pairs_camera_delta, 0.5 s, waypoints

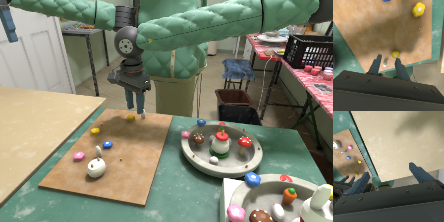R -451 -196 537, -1 86 51, -97 -14 21, 110. L -104 -12 685, -1 86 51, -75 -34 57, 38. Camera 406, 1 -86 -51

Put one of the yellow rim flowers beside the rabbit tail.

R: position x=+1 y=+0 z=-1 rotation rx=+0.0 ry=+0.0 rz=+0.1 | L: position x=-20 y=+9 z=+23 rotation rx=+0.3 ry=-3.7 rz=-1.8
